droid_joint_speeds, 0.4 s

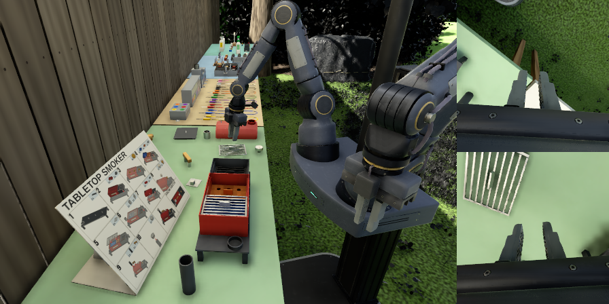R joints -1 18 -37 123 -9 25 -45, 338 -386 121, 12 -3 -99, -30 95 -7, 26. L joints 17 -12 -7 114 -21 71 2, 272 387 298, 0 0 -100, -34 94 0, 16. Torso joints 574. Base. Camera 618 729 675, -20 -85 -48, -97 23 -1

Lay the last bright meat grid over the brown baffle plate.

[0.76, 0.47, 0.11, -0.52, 0.62, 0.18, 0.02, 0.76, 0.00, 0.00, 0.00, 0.00, 0.00, 0.00, 0.00, 0.86, 0.000, 0.000, 0.000, 0.000]
